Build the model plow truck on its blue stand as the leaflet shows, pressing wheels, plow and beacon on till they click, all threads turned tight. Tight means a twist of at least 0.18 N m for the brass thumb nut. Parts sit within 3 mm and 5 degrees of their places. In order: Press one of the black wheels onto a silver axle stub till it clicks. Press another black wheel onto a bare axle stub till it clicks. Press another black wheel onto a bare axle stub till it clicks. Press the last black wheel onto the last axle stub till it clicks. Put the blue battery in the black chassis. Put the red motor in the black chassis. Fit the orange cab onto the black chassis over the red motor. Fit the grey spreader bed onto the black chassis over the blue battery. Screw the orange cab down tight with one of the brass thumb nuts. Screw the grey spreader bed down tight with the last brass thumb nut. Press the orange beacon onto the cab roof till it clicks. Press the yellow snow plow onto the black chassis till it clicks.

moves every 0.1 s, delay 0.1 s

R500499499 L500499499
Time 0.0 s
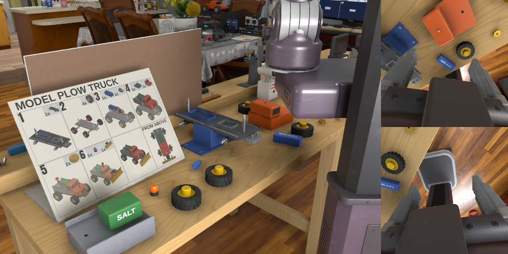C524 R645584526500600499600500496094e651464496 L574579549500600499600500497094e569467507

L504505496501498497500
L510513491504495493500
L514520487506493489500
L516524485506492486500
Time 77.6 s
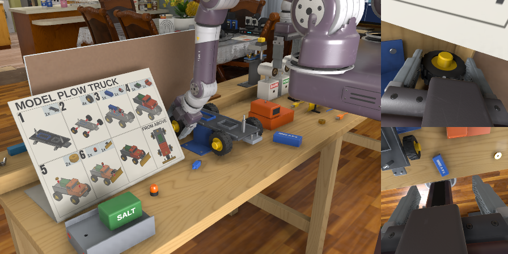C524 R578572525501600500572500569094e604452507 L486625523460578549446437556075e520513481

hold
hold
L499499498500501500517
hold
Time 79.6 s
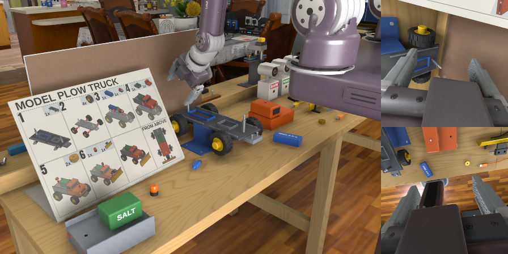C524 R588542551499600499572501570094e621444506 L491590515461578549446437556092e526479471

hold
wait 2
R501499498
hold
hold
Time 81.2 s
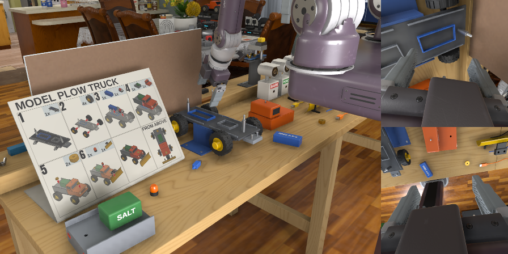C524 R588542551500600500572500570094e621444505 L519597526481589541469455584092e538480479

Re498500501 L605512497477541498500e555506512
Re498500501 L599508486478539500500e555506507
L589505479481535500500e553505503
Re501501499 L568501477484529500500e539505498
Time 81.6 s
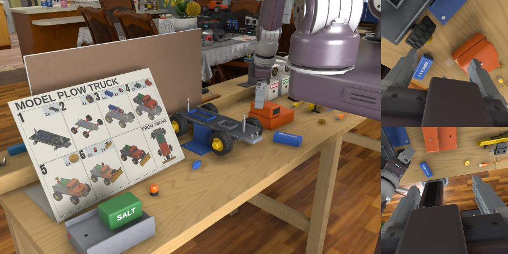C524 R588542551500600500572501570094e621443505 L562602524498599514524487596092e561483484

L545499481489521500500e527503497
L523499488494512499500e514501499
L508500494e504501500
Le500500500
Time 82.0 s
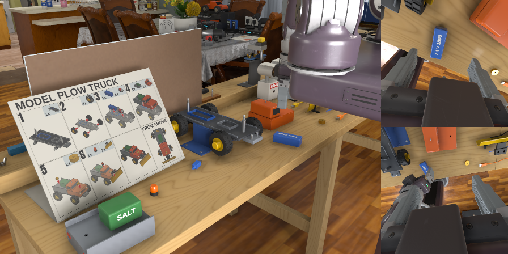C524 R588542551500600500572501570094e621444505 L579602517499600500549500587092e574484484

hold
hold
L500514498500500500463
L500529498
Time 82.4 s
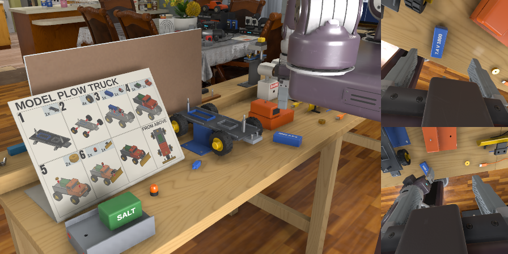C524 R588542551500600499572501570094e621444505 L579603518500600500549500587092e574484484

L499534498
L499530498
L500518498
L500505498
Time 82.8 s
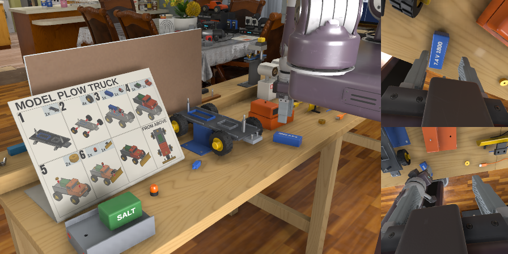C524 R588542551500600499572501570094e621444505 L578617517500600499548501587055e575496489

hold
hold
L503509492500501500500
L507520486500502500500
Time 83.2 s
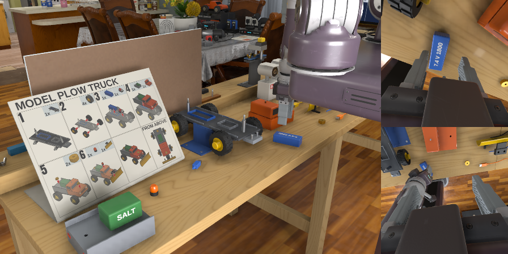C524 R588542551500600500572501570094e621444505 L579618517500600500549500587055e575496489

L506524487500502500500
L503524491
L502523496500501500500
L501520498
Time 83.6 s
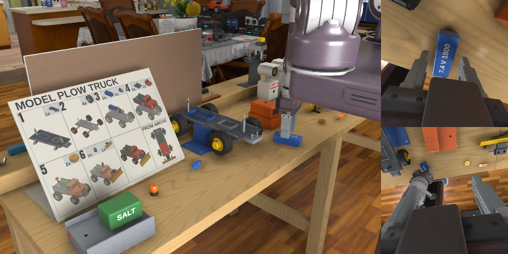C524 R588542551500600500572501570094e621444505 L581630512500600499551501586055e578507491

L500511499
hold
hold
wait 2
L499499498
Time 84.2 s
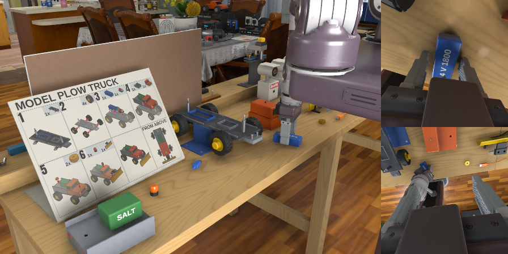C524 R588542551500600499572501570094e621444505 L581633512500600499551501586055e578509491

hold
hold
hold
L500499498501500500460
L500499499501500500460
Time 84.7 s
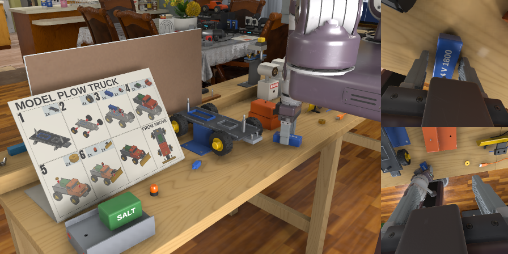C524 R588542551500600499572501570094e621444505 L581633512500600500551501586055e577509491

L500500499500500500460
L500500499500500500490
L499492499500500500490
L498479501500501500490
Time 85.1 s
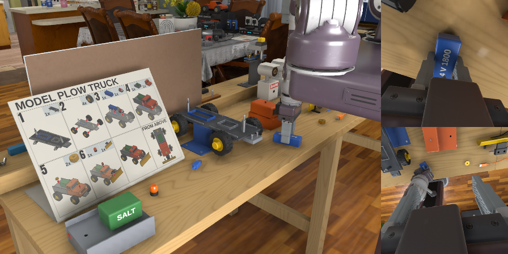C524 R588542551500600499572501570094e621444505 L580632512500600500551500586034e577508491

L490471509500502500500
L477472519500503500500
L468476528500504500500
L464481531500504500500
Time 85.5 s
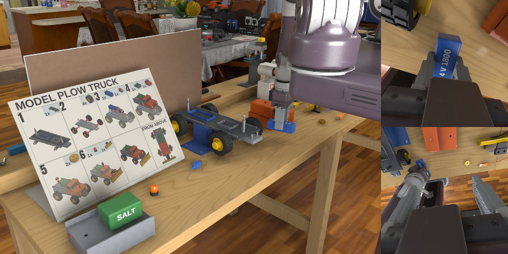C524 R588542551499600500572501570094e621444505 L574622518500600500554500584034e573501490

L462484532500504500500
L460485529500505500500
L458484524501505501500
L456484519501504501500
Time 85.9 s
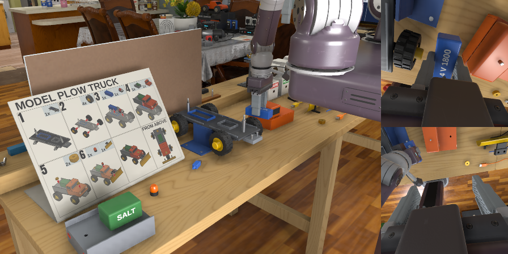C524 R588542551500600499572501570094e621444505 L557615532502600499560500580034e561500493

L453485511500504500500
L451485504500505500500
L451485498500505500500
L451486492500504501500
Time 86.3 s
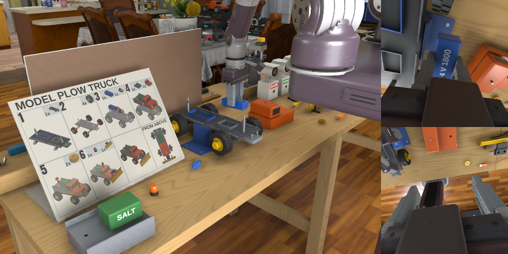C524 R588542551499600499572501570094e621444505 L536608536502600500566499575034e549499492

L451488489500504501500
L451491487500505500500
L459500488500504500500
L472512491500503501500
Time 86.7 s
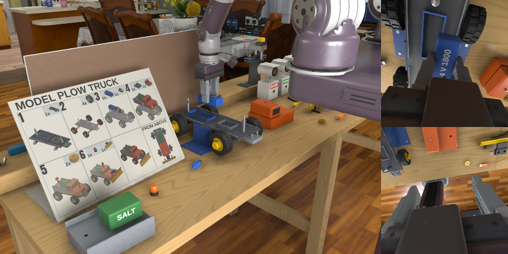C524 R588542551499600500572501570094e621444505 L513605532503600500571498570034e534499487

L485515495
L495508498
hold
hold
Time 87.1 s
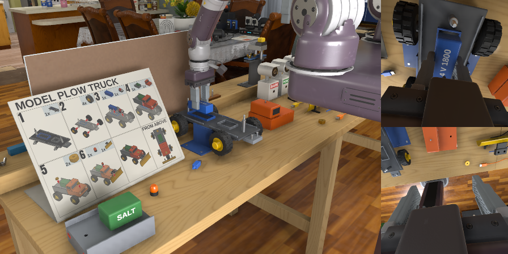C524 R588542551500600500572501570094e621444505 L509609531502600499572499569034e531503487

hold
hold
L501501499502500498500
L501504499503499496500
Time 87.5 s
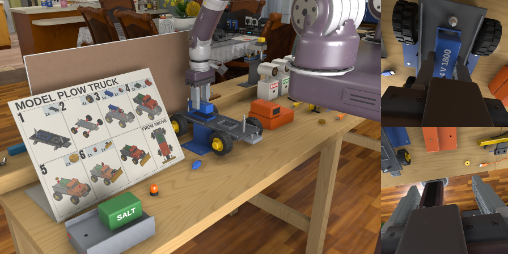C524 R588542551500600500572501570094e621444505 L509610530503600500572498569034e531503487

L501505498504499495500
L502504498504499496500
L502504498
L501504499500500499500
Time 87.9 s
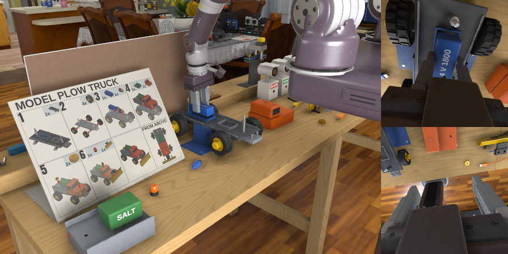C524 R588542551500600500572501570094e621444505 L510612530508600505571490570034e529504486

L500502499
L499500499
L498499499
L498499499
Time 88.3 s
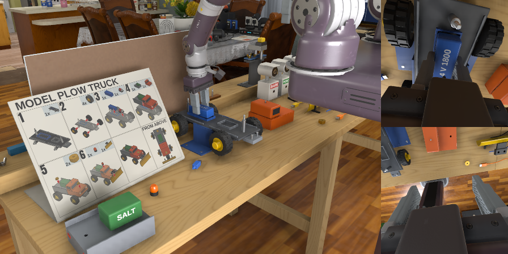C524 R588542551500600500572501570094e621444505 L509613530509599505571490570034e529506486

L499500499500500501500
L500502499500500503500
L500503499499500504500
L501502499498500505500
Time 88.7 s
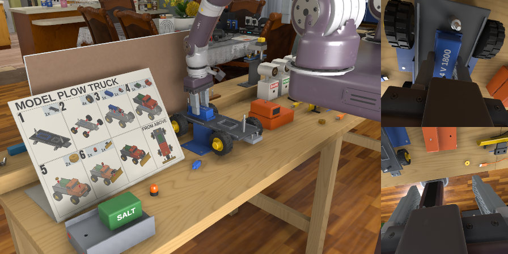C524 R588542551500600500572501570094e621444505 L509614530506600504571493570034e529506486

L501502499498500505500
L501502499498500503500
L501501499499500502500
L501501499
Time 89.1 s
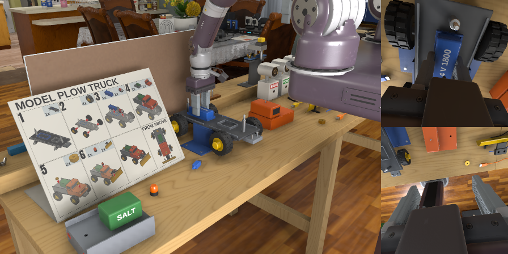C524 R588542551500600500572501570094e621444505 L509615530500600501571499570034e531507488

hold
hold
R500499499500500500460 L501501499500500500540
L501501499500500500540
L501501499501500500540
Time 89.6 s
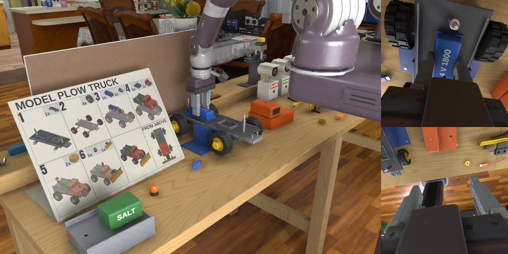C524 R588542551500600499572501570070e621444505 L509615530500600501572499570052e531507488

L500499499501500500525
hold
hold
R503505504501501500500 L500493498
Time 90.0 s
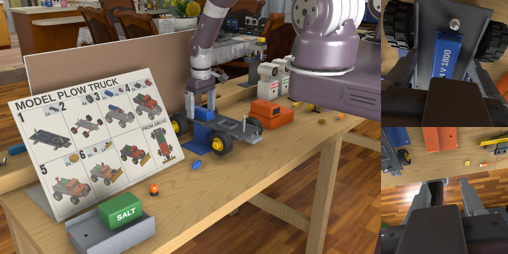C524 R588542551500600499572501570054e621444505 L509615530500600501572499570092e531507488

R508516514501503500500 L500481498
R512526523500504500500 L500471493
R515532529500504500500 L500467481
R516536531501504500500 L498467470499500500500
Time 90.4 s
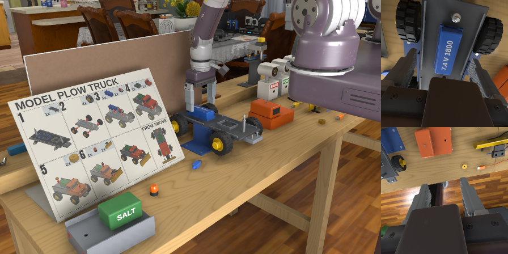C524 R591551558500600499575501566054e619446512 L509607528500600502571499570092e532500486

R517536531501505500500 L497469462
R517536530501505500500 L497472457
R516536531501505500500 L497474456
R516536531501505500500 L497475455
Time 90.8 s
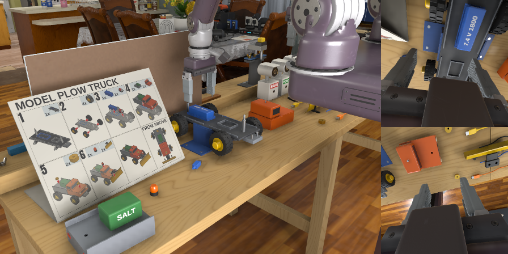C524 R599569574499600499580501560054e616458533 L507592510500600502571499570092e532480473

R516536532501505500500 L497475455
R516536532502504500500 L497475455498501500500
R517536532502504499500 L497476454
R517536531501505499500 L496476454
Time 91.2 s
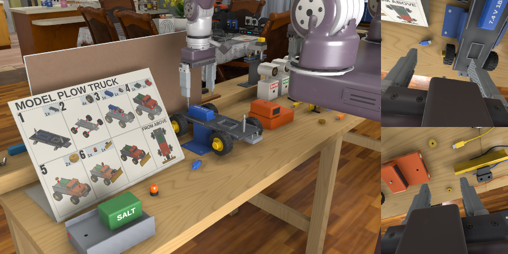C524 R606586588500600499584501555054e618472548 L506582490500600501572499569092e533467459

R516536531501505500500 L496476454
R516536532502505500500 L497478458
R516536532502505500500 L497481464
R516535532501505500500 L498487475
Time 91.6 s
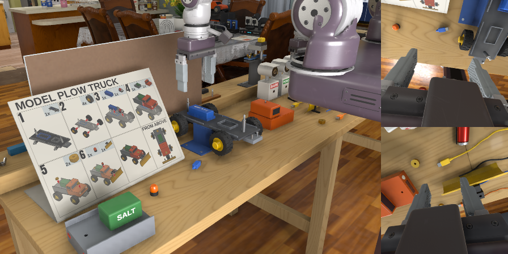C524 R613602602500600499588501548054e621490559 L505572473500600502572499569092e537458446

R516536532501504500500 L500495488
R515533530502504500500 L500499496
R513528526502504500500
R509519517
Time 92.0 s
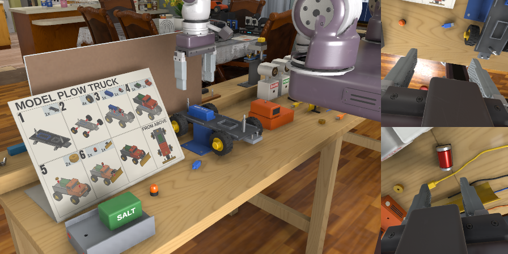C524 R620617616499600499590501543054e625511566 L505571471500600501572500569092e537457444

R504507506501501500500
hold
hold
hold
